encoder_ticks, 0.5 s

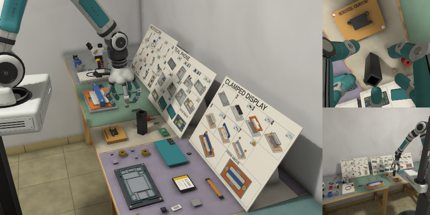R joints -25 17 128 3 30 -1, 439 191 156, 7 5 -100, 91 40 8, 69, tips 0 -50 147, 39 -13 147, 22 31 147, -23 31 147, -40 -13 147. Torso joints 680. Base. Camera 369 -1043 747, 16 88 -46, 98 -18 -1
1768,2237,3509,2081,2391,2032,69,0,-50,147,39,-13,147,22,31,147,-23,31,147,-40,-13,147,680,0,0,2048

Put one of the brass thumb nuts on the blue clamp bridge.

1944,2230,3618,2070,2274,1866,43,0,-29,147,27,-8,146,17,23,146,-18,24,146,-27,-8,146,680,0,0,2048
